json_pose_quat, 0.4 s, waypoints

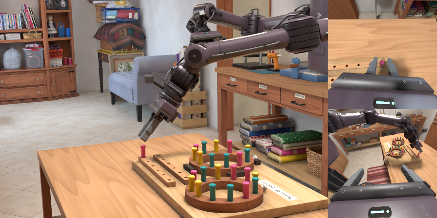R 460 -79 1149, -20 89 -40, 98 19 -5, 110. L 728 320 946, 61 9 -79, 15 -99 0, 28. Camera 732 1787 1303, -4 -98 -19, -100 5 -3
{"right": {"position": [0.460, -0.079, 1.149], "rotation": [0.435, -0.544, -0.637, -0.330], "gripper": 0.110}, "left": {"position": [0.728, 0.320, 0.946], "rotation": [0.024, -0.944, -0.070, -0.323], "gripper": 0.028}}

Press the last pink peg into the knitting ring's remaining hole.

{"right": {"position": [0.458, -0.078, 1.149], "rotation": [0.436, -0.544, -0.637, -0.329]}, "left": {"position": [0.728, 0.321, 0.940], "rotation": [0.025, -0.943, -0.070, -0.325]}}
